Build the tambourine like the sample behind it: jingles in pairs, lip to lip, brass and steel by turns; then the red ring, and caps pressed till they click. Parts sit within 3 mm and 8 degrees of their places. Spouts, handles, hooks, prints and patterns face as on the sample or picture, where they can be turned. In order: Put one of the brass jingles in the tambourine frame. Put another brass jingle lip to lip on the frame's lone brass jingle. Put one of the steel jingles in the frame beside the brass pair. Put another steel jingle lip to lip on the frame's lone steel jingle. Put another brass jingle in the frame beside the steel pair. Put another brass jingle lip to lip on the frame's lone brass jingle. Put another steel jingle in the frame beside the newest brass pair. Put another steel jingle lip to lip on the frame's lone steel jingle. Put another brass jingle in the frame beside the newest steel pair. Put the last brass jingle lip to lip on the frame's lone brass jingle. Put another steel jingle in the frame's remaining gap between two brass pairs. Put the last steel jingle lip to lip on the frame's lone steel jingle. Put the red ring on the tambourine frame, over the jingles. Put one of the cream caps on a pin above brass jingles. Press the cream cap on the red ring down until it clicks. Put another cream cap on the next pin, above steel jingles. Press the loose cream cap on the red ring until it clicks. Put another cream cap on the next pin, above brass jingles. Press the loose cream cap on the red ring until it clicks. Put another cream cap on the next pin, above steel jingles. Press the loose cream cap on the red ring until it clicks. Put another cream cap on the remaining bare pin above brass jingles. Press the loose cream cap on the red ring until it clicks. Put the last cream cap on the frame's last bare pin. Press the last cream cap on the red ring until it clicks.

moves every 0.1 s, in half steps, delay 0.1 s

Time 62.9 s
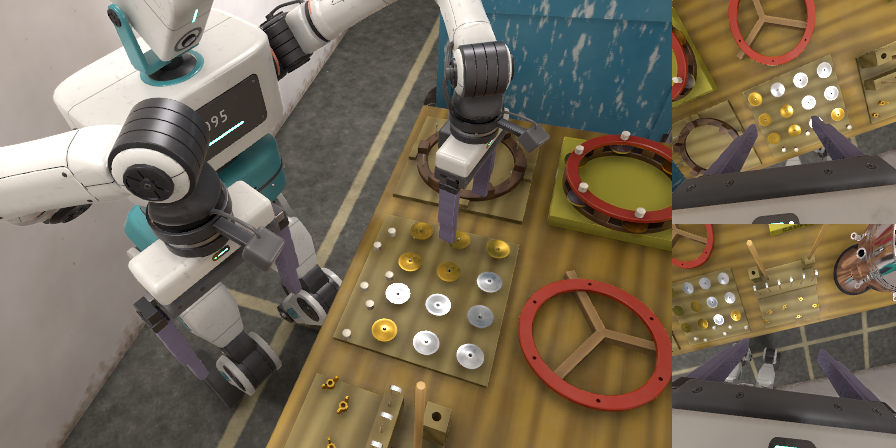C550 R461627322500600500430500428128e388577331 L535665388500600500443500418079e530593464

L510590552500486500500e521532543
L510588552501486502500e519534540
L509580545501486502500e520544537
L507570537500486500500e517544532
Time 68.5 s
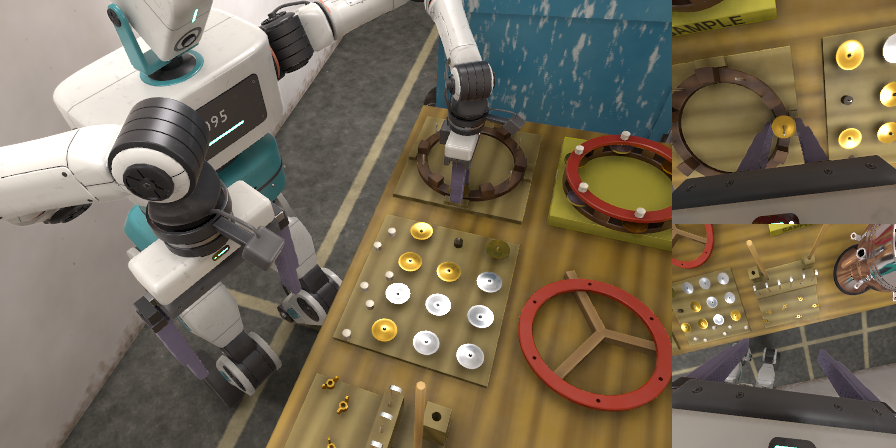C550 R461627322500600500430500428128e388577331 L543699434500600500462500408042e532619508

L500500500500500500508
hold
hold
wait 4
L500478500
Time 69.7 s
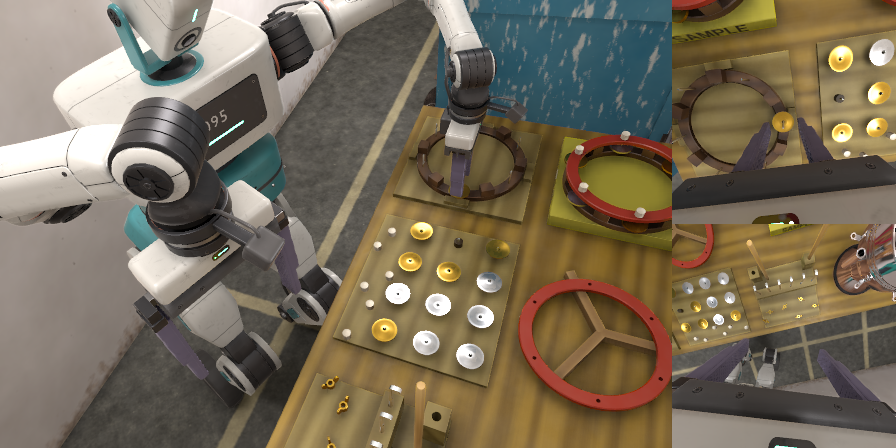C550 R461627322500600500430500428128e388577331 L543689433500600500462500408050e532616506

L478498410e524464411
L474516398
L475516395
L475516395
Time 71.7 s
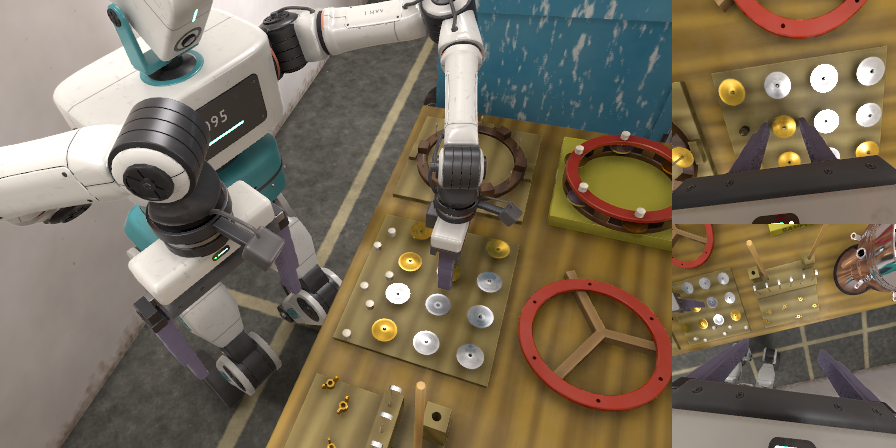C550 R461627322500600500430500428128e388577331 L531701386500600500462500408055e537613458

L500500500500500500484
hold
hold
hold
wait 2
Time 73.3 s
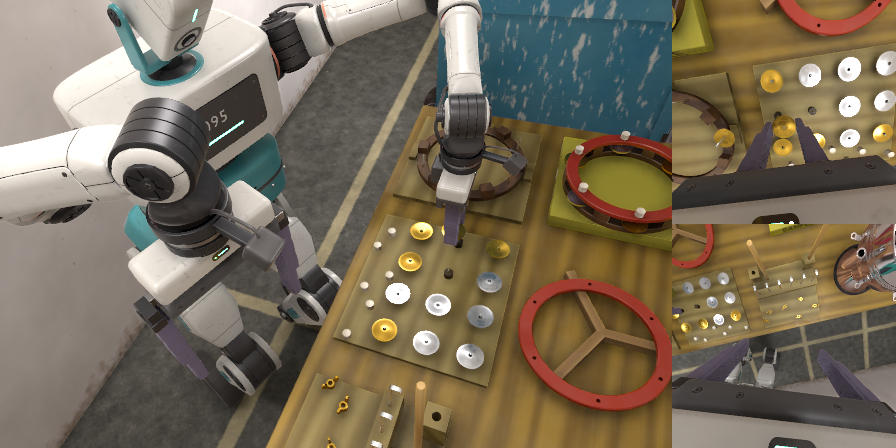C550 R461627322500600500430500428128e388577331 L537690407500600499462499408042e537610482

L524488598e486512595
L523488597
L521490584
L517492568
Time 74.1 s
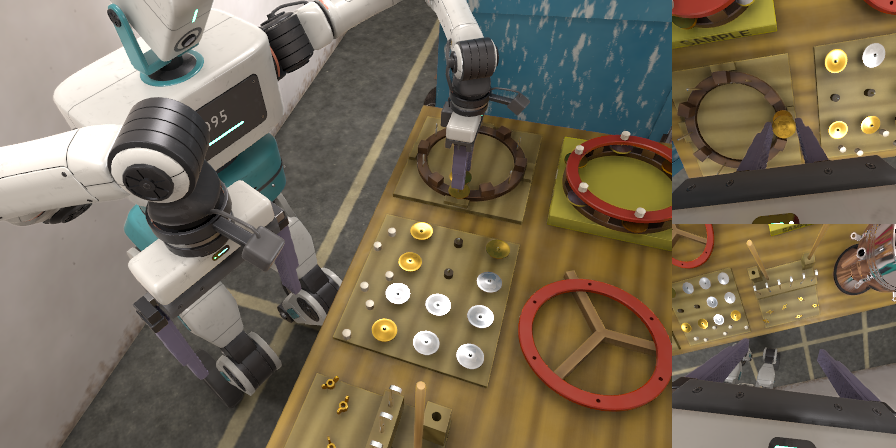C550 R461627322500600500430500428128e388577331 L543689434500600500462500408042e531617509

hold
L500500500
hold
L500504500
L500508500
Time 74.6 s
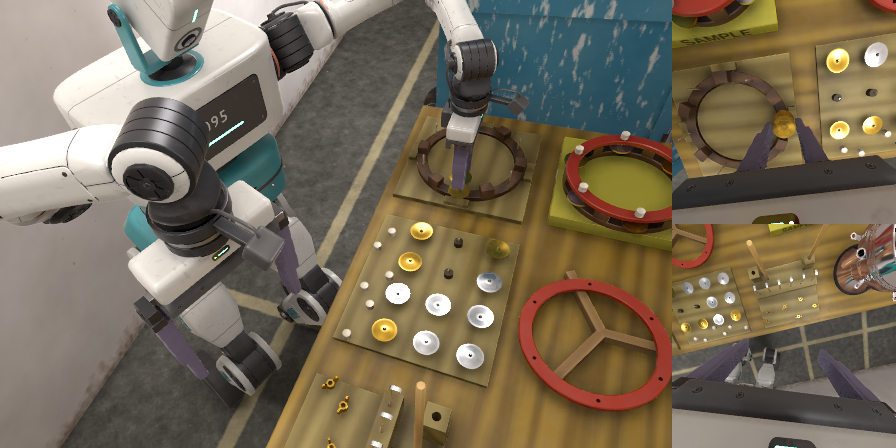C550 R461627322500600500430500428128e388577331 L543689434500600500462500408042e531617508

L500512500
L500516500
L500522500
L500528500
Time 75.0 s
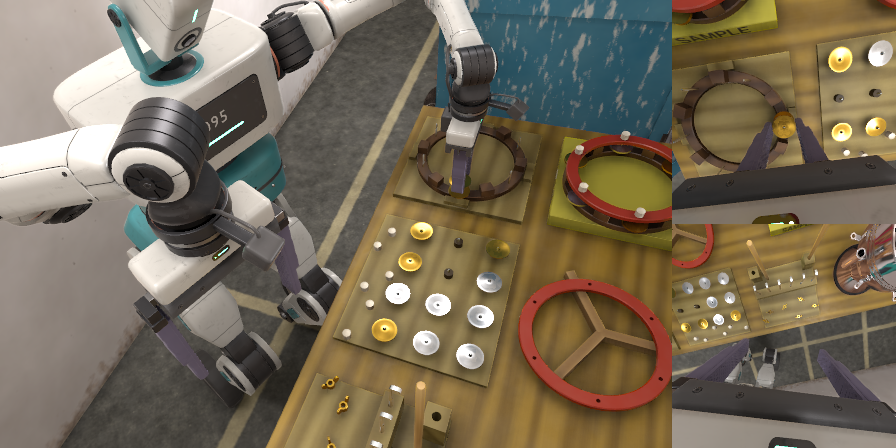C550 R461627322500600500430500428128e388577331 L543693434500600500462500408042e532618508

L500528500
L500524500
L500514500
L500506500
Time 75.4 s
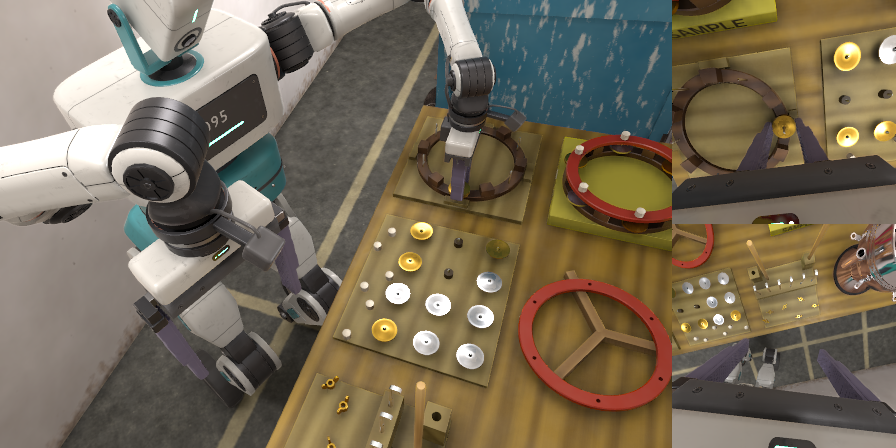C550 R461627322500600500430500428128e388577331 L543698434500600500462500408042e532619508

hold
hold
L500500500500500500510
L500500500500500500508
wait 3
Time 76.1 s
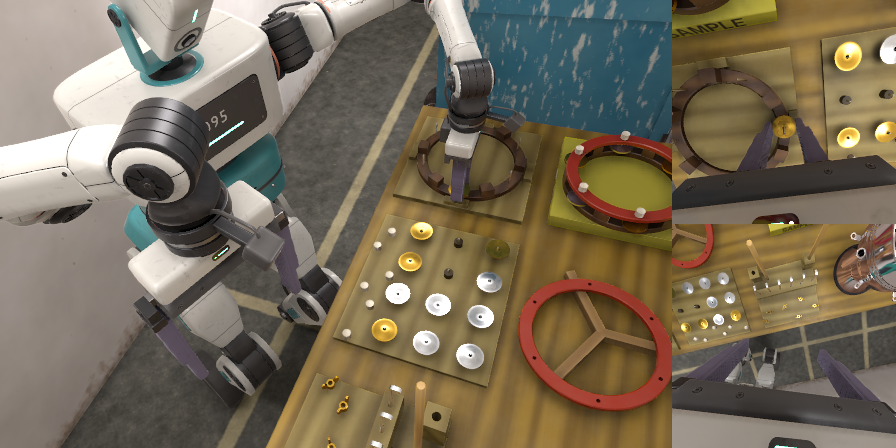C550 R461627322500600500430500428128e388577331 L543698434500600500462500408051e532619508

hold
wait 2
L500480500
L499458498e497482499
L497444486
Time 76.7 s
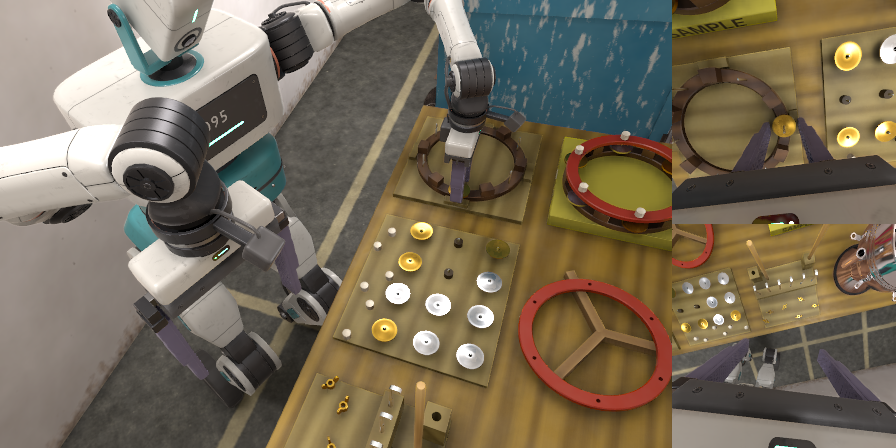C550 R461627322500600500430500428128e388577331 L543695434500600500462500408050e532618508

L491446471500500500505
L483470443
L476496415
L472510403
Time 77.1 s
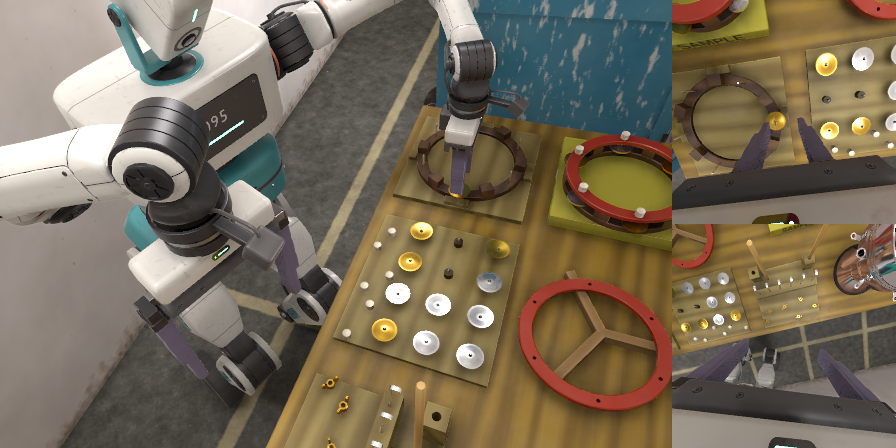C550 R461627323500600500430500428128e388577331 L541687425500600500462500408050e535612497

L470510403
L470510403e509480399
L471510402
L472510403
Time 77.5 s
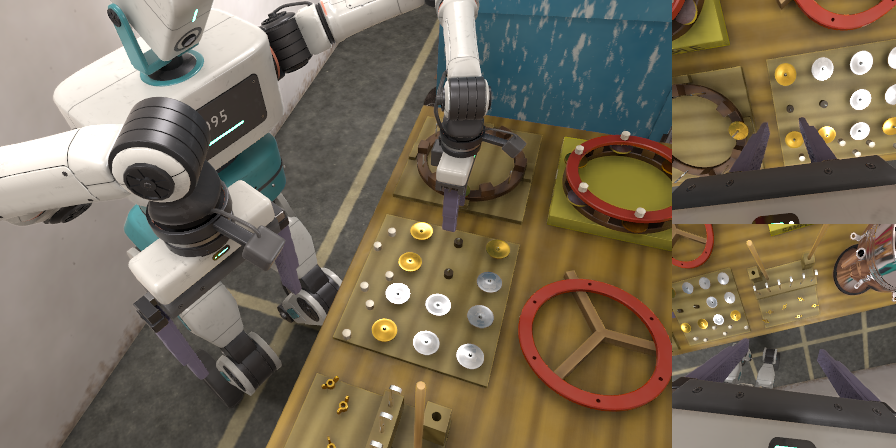C550 R461627322500600500430500428128e388577331 L534689404500600500462500408055e537608475

L472510403
L471510402
L472508403
L474508414e476504415
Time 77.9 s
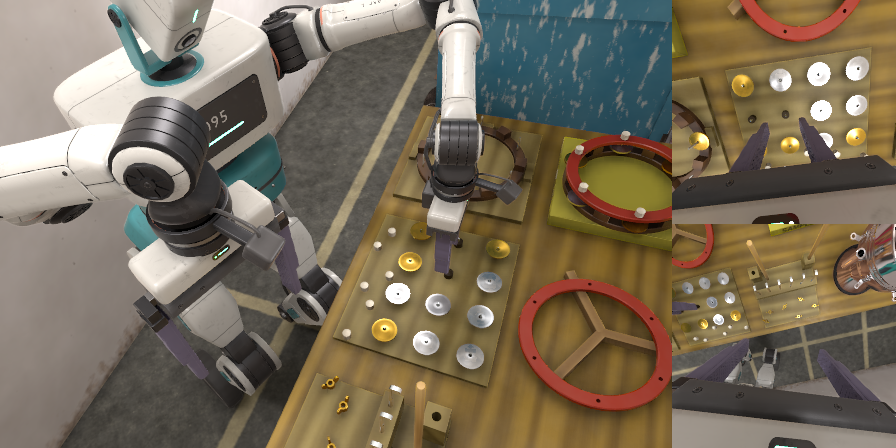C550 R461627322500600500430500428128e388577331 L528691383500600500462500408055e534609453

L478510427e475502429
L487516452e484510454
L494522476
L497516490
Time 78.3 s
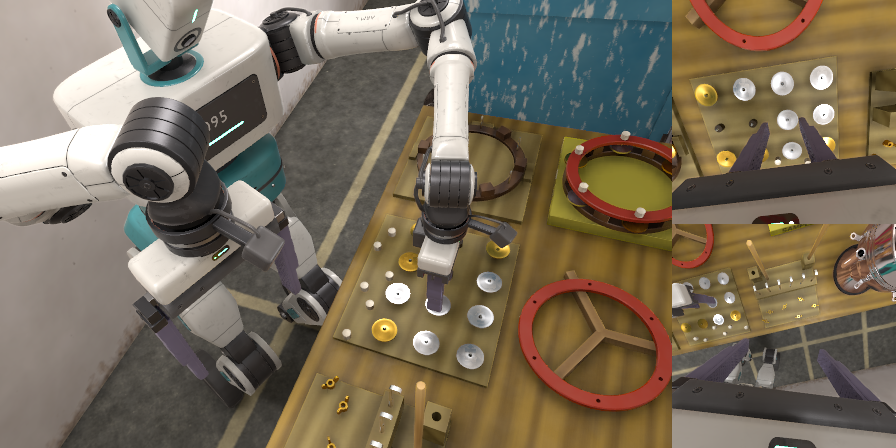C550 R461627322500600500430500428128e388577331 L524694369500600500462500407055e530611442

hold
hold
hold
L503512501
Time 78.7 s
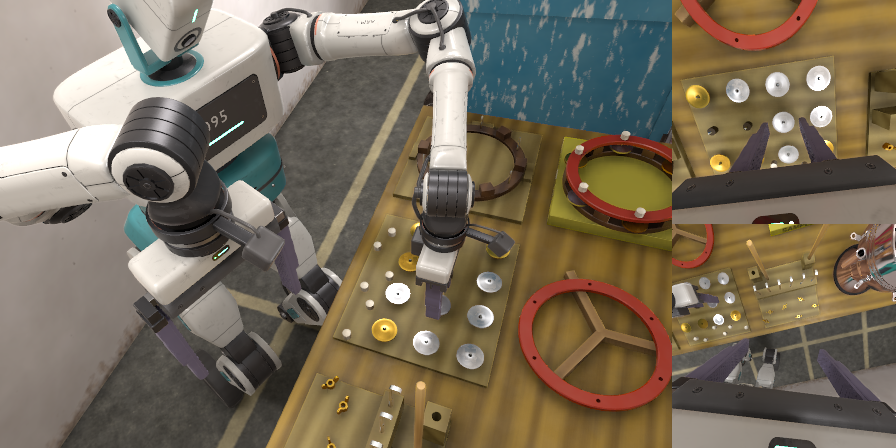C550 R461627322500600500430500428128e388577331 L524695368500600500462500408055e530611442

L503524501
L500526500
L500520500
L500512500
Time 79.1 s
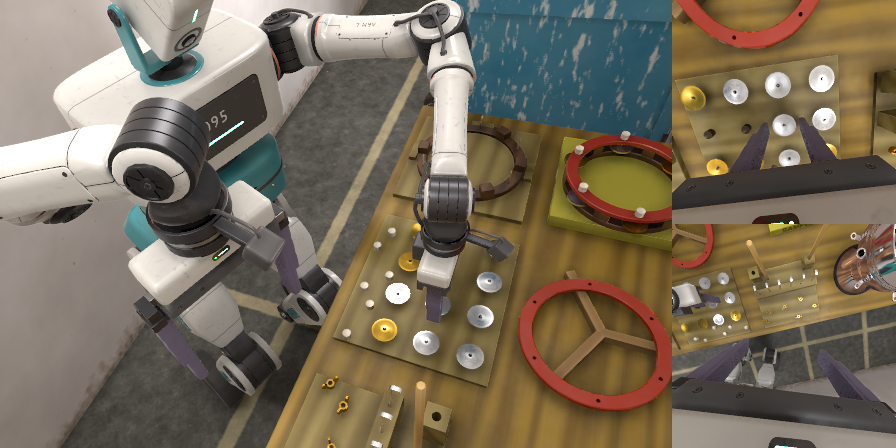C550 R461627322500600500430500428128e388577331 L524700368500600500462500408055e531614441

hold
hold
L500500500500500500484
hold
hold
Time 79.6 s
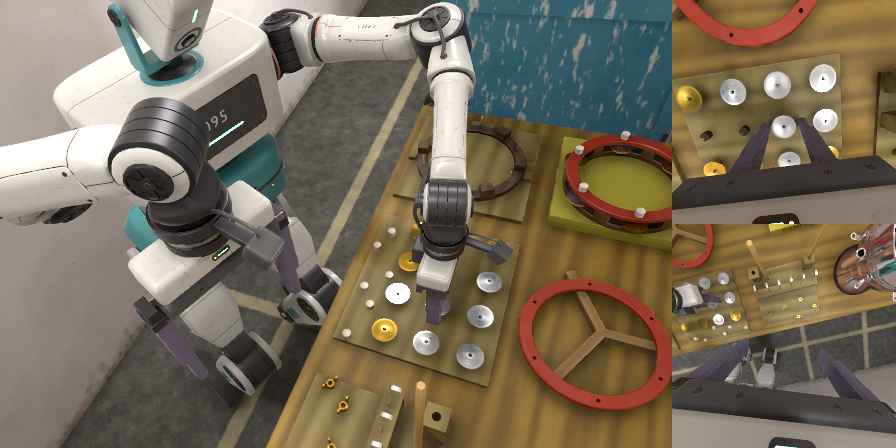C550 R461627322500600500430500428128e388577331 L524701368500600500462500408055e531614441

hold
hold
hold
L500480500
L503462505
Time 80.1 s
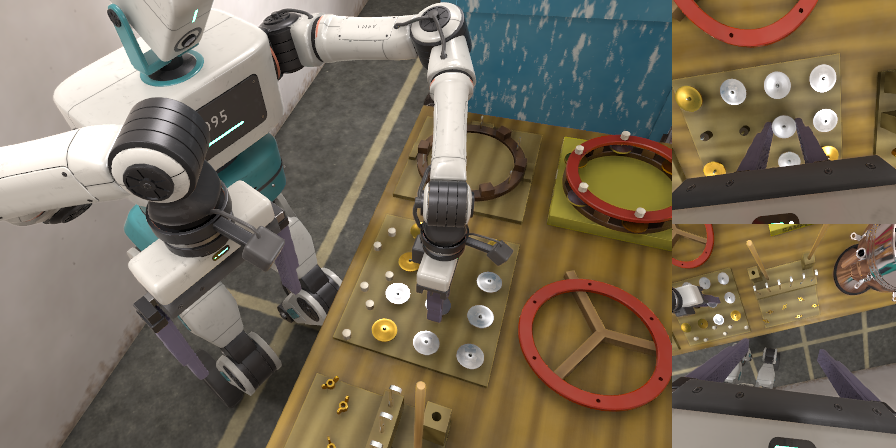C550 R461627322500600500430500428128e388577331 L524700368500600500462500408042e531613441

L515458524
L529466545
L543478566
L552488579e522488577
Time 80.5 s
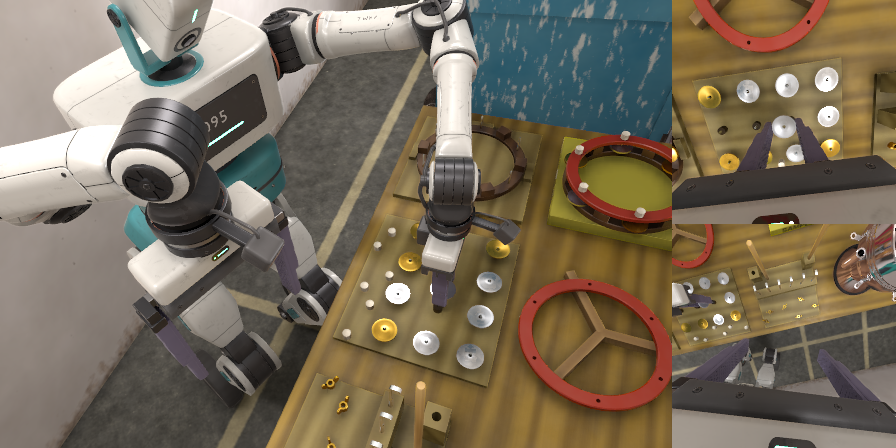C550 R461627322500600500430500428128e388577331 L528692375500600499462499408042e534610452

L556494586
L556492586
L554492587
L555492584
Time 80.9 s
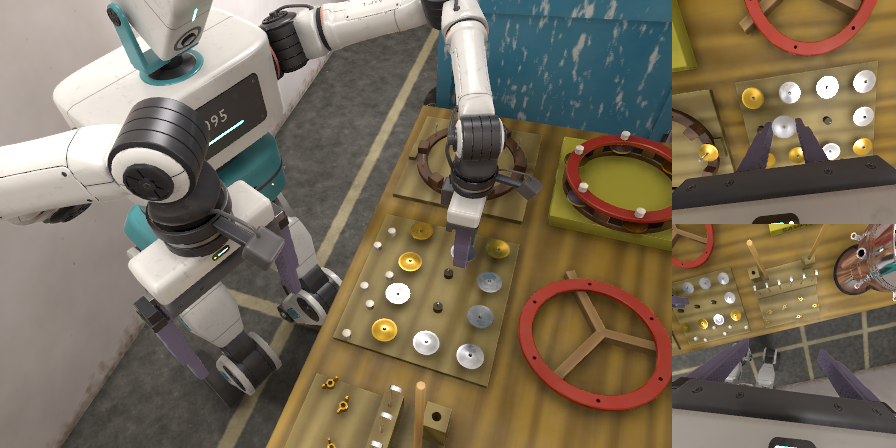C550 R461627322500600500430500428128e388577331 L541690394500600499462499408042e538610471

L555494584
L556492586e496506573
L555492584e492502568
L555492584
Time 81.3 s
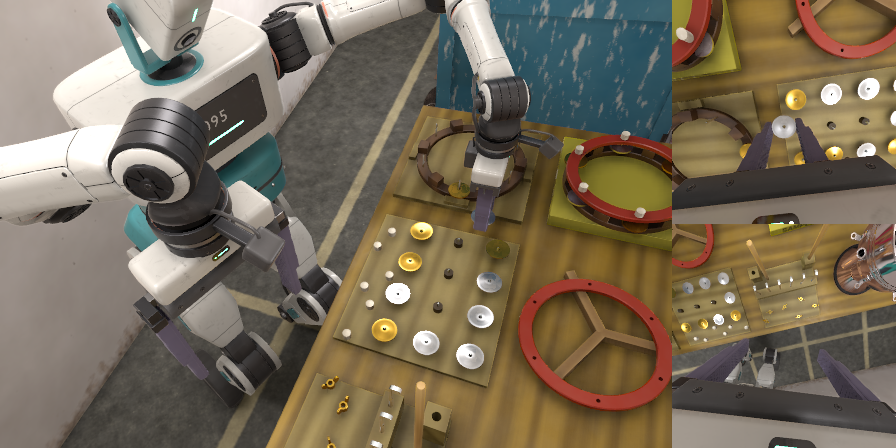C550 R461627322500600500430500428128e388577331 L553689412500600499462499408042e537611487

L555492584
L554492582502500499500
L547494573
L539496559
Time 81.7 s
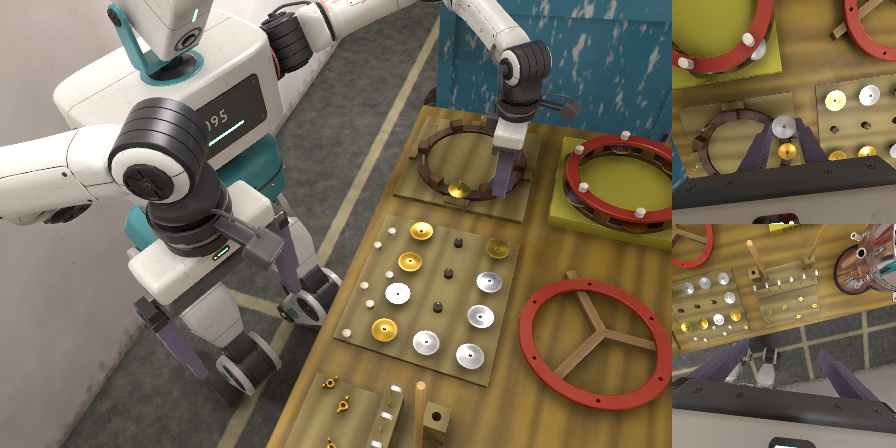C550 R461627322500600500430500428128e388577331 L564687430500600499462499408042e534615500

L527504540
L515512524
L506510511
hold
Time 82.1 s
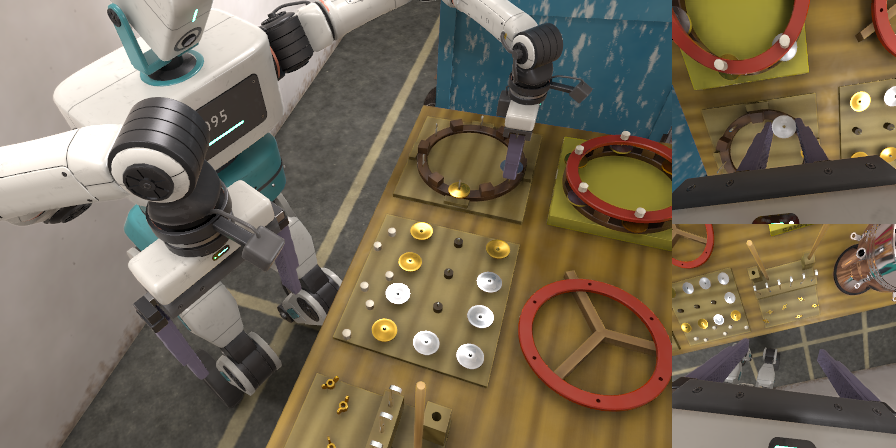C550 R461627322500600500430500428128e388577331 L569688438500600500462500408042e533617504

L500500500
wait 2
L500504500
L502508499
L502514499
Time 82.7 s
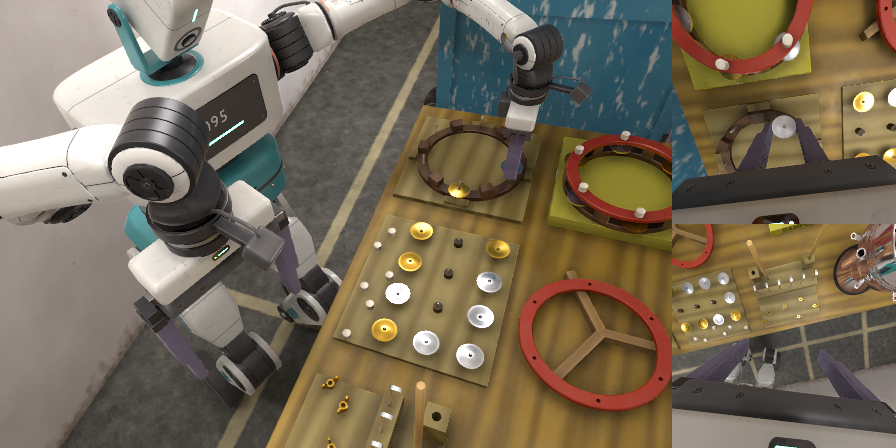C550 R461627322500600500430500428128e388577331 L569689438500600500462500408042e533617504

L499518498
L499526498
L500534500
L500536500
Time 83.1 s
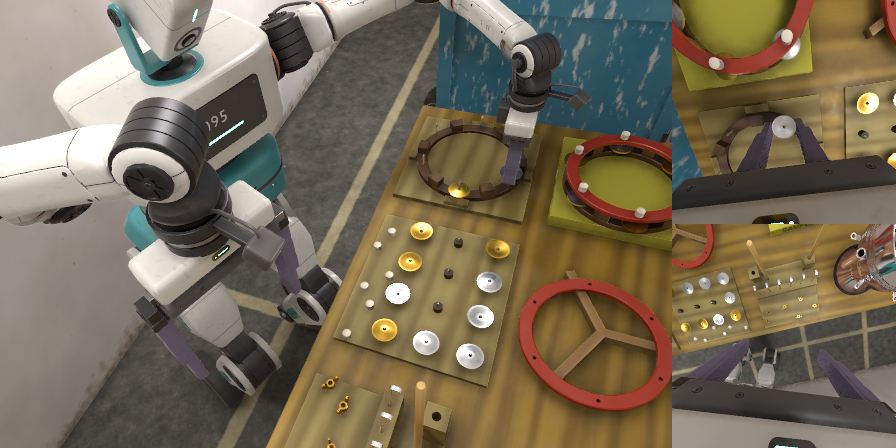C550 R461627322500600500430500428128e388577331 L569694438500600500462500408042e534618503

L500530500e501500497
L500516500
L500504500
hold
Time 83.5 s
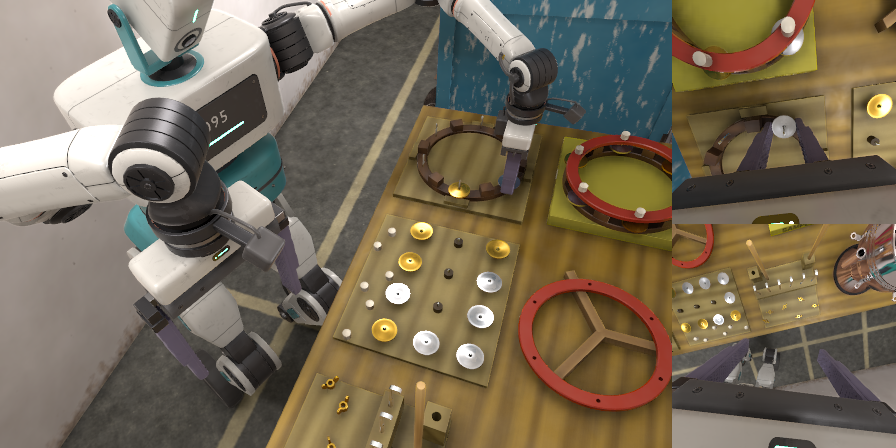C550 R461627322500600500430500428128e388577331 L569699438500600500462500408042e534618503

hold
L500500500500500500510
L500500500500500500508
hold
hold
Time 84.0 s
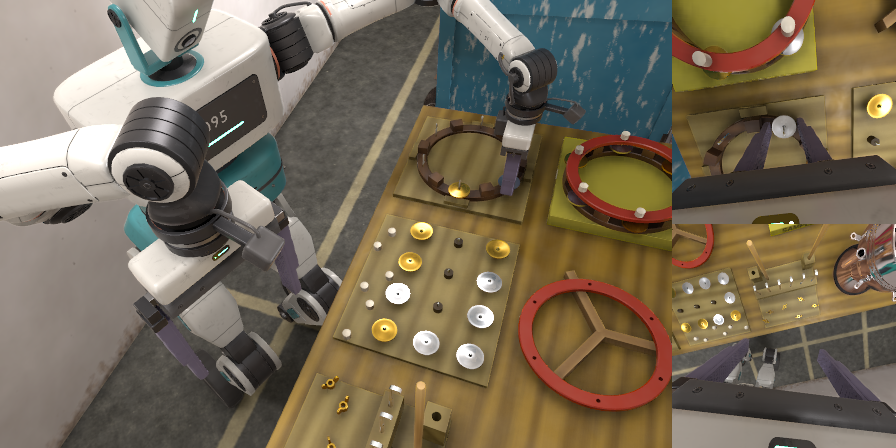C550 R461627322500600500430500428128e388577331 L569699438500600500462500408051e534619503

hold
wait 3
L500478500
L499454498
L495438487
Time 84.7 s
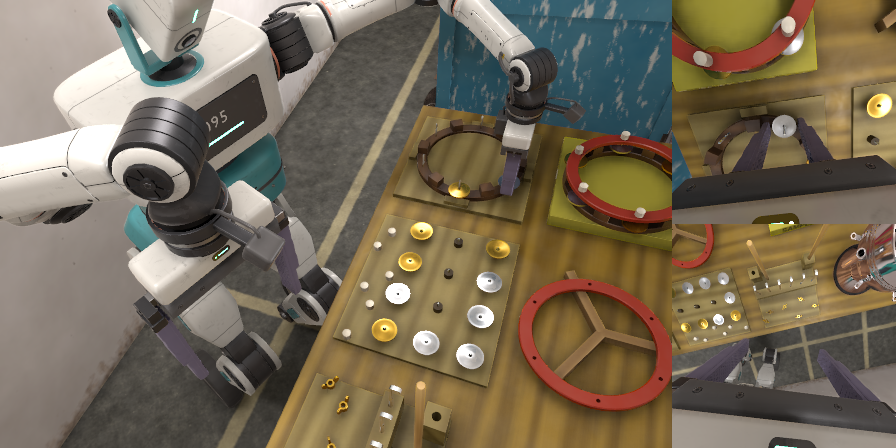C550 R461627322500600500430500428128e388577331 L570696438500600500462500408050e534618503

L488442470500500500505
L479468436
L469498410
L463512399e518482417
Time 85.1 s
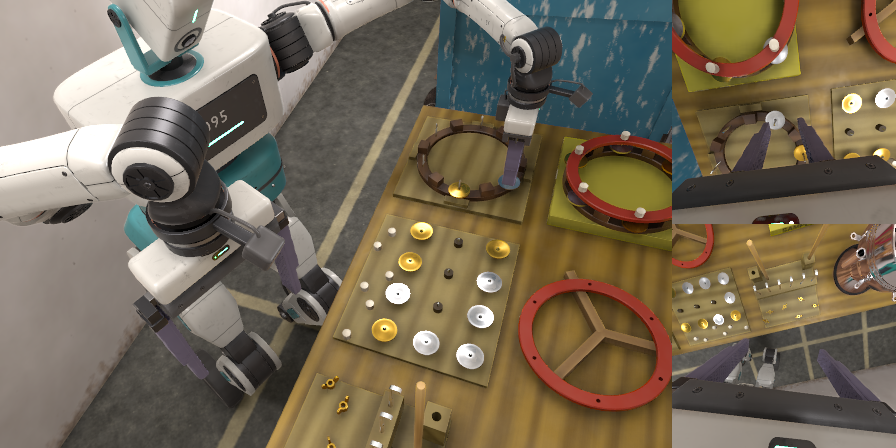C550 R461627323500600500430500428128e388577331 L566687428501600500462500408050e536614494

L462512398e514482413
L462512398e509490413
L464512397e504492407
L465512398
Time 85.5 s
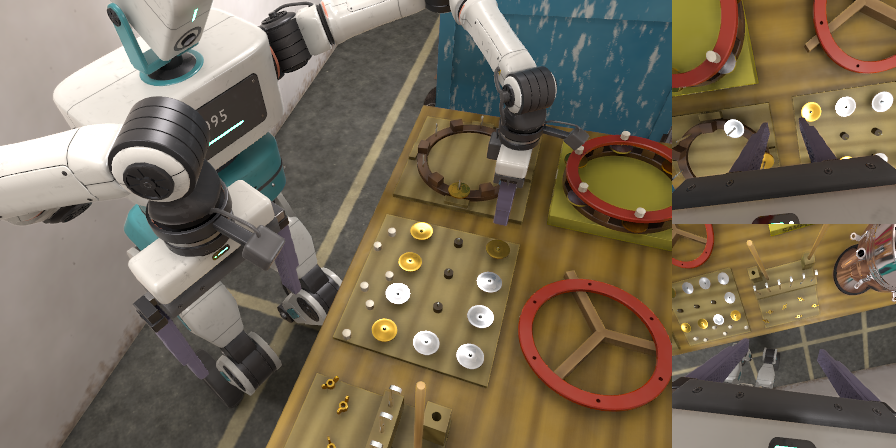C550 R461627322500600500430500428128e388577331 L558690406500600500462500408055e538611474

L463510399
L465512407
L470512421
L482518446
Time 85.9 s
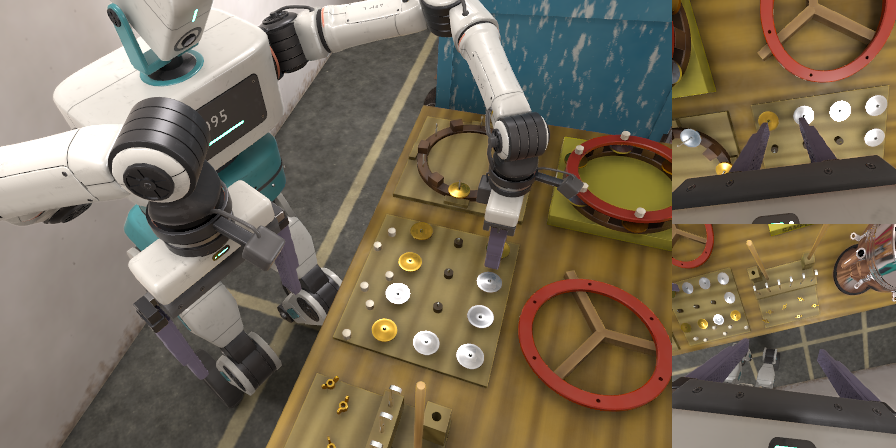C550 R461627322500600500430500428128e388577331 L550692385500600500462500408055e536612455

L491522471
L496516489
hold
L500500500
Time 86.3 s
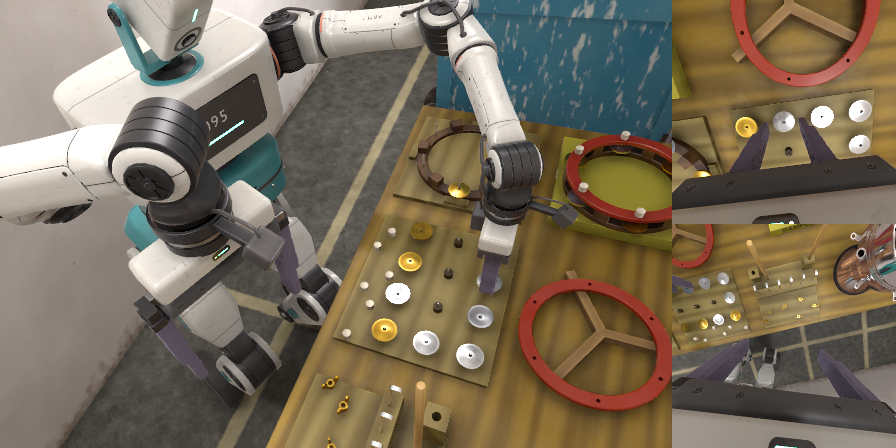C550 R461627322500600500430500428128e388577331 L548696379500600500462500408055e535614452

hold
L502502499
L502512499
L501522502
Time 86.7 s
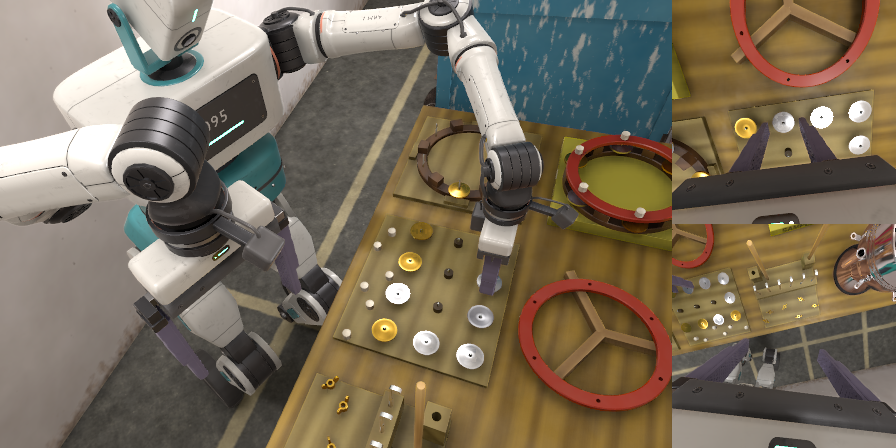C550 R461627322500600500430500428128e388577331 L548697379500600500462500408055e535614451

L501526502
L501524502
hold
L500504500
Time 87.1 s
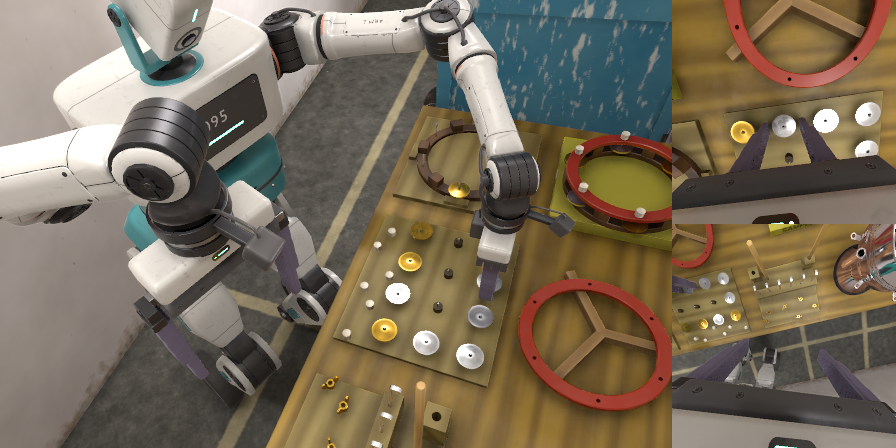C550 R461627322500600500430500428128e388577331 L548701379500600500462500408055e535617451

hold
L500500500500500500484
hold
hold
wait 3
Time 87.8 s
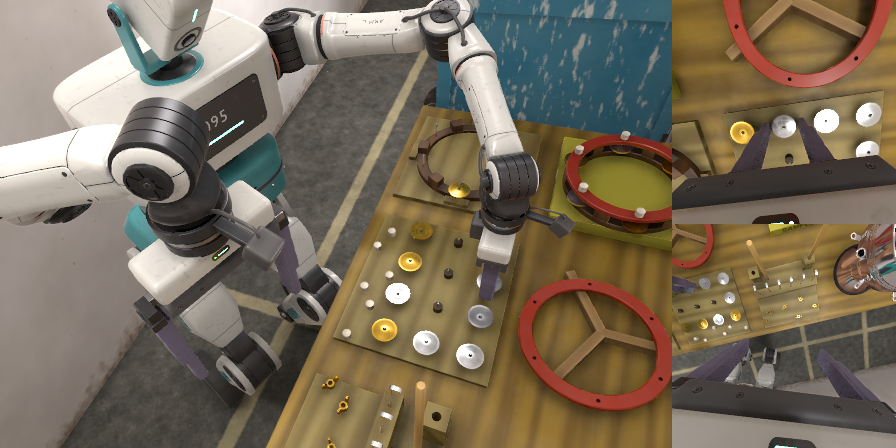C550 R461627322500600500430500428128e388577331 L548701379500600500462500408042e535617451

hold
hold
L500480500
L503460505
L510456526
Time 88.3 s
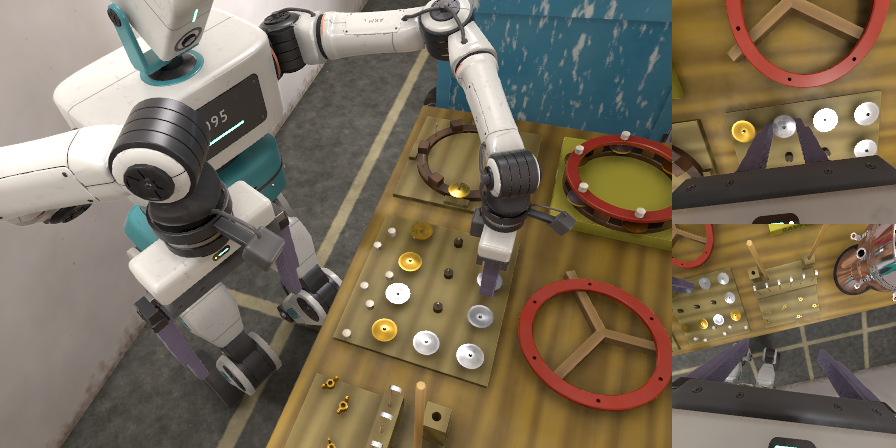C550 R461627322500600500430500428128e388577331 L549697379500600500462500408042e535615452

L519466556e509476554
L527476579e511478574
L532486592
L534490595
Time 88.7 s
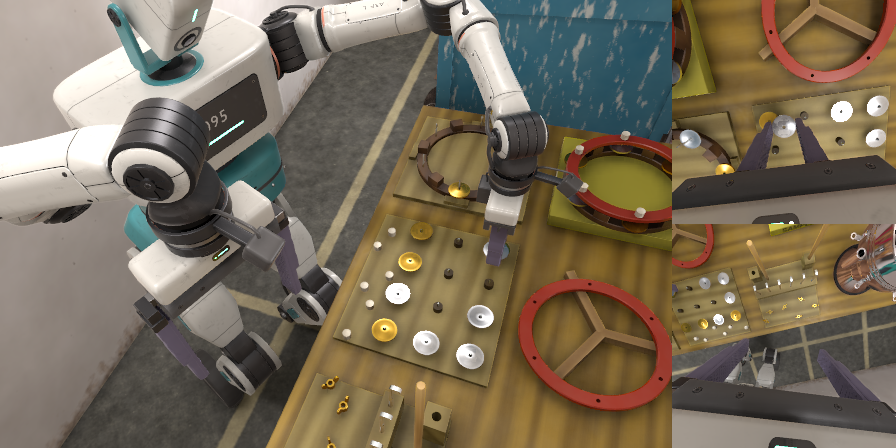C550 R461627322500600500430500428128e388577331 L554691395501600499462500408042e538611468

L535490597
L535490597
L534490595
L534490595
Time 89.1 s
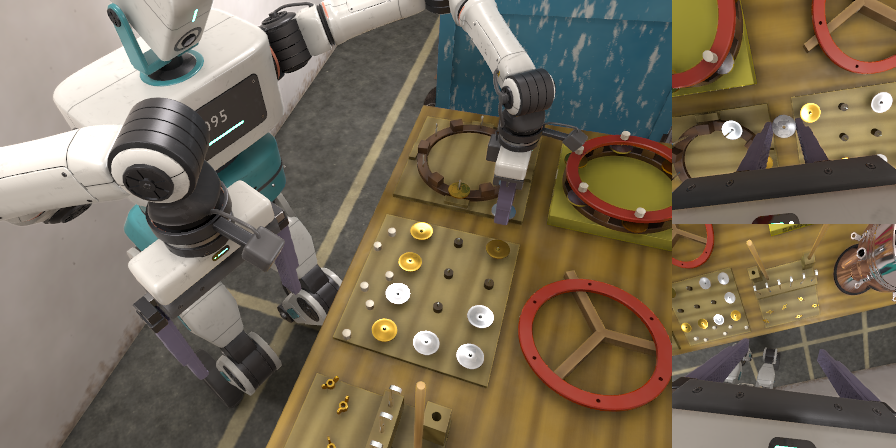C550 R461627322500600500430500428128e388577331 L562689416501600499462499408042e537613487

L534490595
L531492586e484506561
L524494569
L516502546
